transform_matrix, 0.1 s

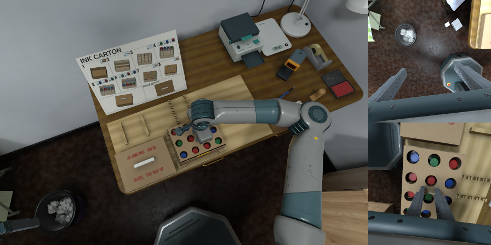R 544 -259 117, 0 0 -100, 99 -11 0, 27. L 498 392 300, 0 0 -100, 0 -100 0, 128. Base. Camera 358 -89 993, 28 -16 -95, -48 -88 1
right matrix: 0.112 0.994 -0.001 0.544 0.994 -0.112 0.004 -0.259 0.004 -0.001 -1.000 0.117; gripper: 0.027
left matrix: 1.000 0.000 -0.001 0.498 0.000 -1.000 0.001 0.392 -0.001 -0.001 -1.000 0.300; gripper: 0.128
base: 0.000 0.000 0.000

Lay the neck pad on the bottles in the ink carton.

right matrix: 0.111 0.993 0.040 0.545 0.993 -0.112 0.026 -0.258 0.030 0.037 -0.999 0.115; gripper: 0.000
left matrix: 1.000 0.000 -0.002 0.498 0.000 -1.000 0.001 0.392 -0.002 -0.001 -1.000 0.300
